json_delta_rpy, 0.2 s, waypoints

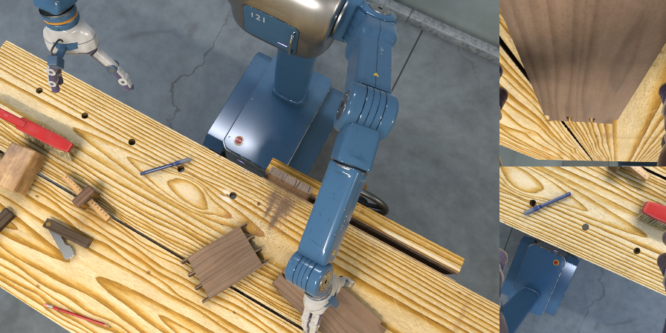R 563 -216 295, 28 16 -95, 45 -89 -2, 126, tips 0 -75 146, 12 74 147, -12 74 147. L 705 450 45, 12 44 -89, -97 22 -2, 126, tips 0 76 145, 12 -74 147, -12 -74 146. Camera 744 257 1040, -24 -13 -96, -49 87 0

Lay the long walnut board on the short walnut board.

{"right": {"position": {"x": 0.0, "y": 0.2, "z": 0.1}, "rotation": {"roll": 0.0, "pitch": -0.1, "yaw": 0.0}}, "left": {"position": {"x": 0.1, "y": 0.4, "z": -1.7}, "rotation": {"roll": 0.0, "pitch": 0.1, "yaw": 0.0}, "thumb": {"thumb_x": 0.0, "thumb_y": -0.3, "thumb_z": -0.3}, "index": {"index_x": 0.0, "index_y": 0.1, "index_z": 0.1}, "middle": {"middle_x": 0.0, "middle_y": -0.3, "middle_z": -0.1}}}
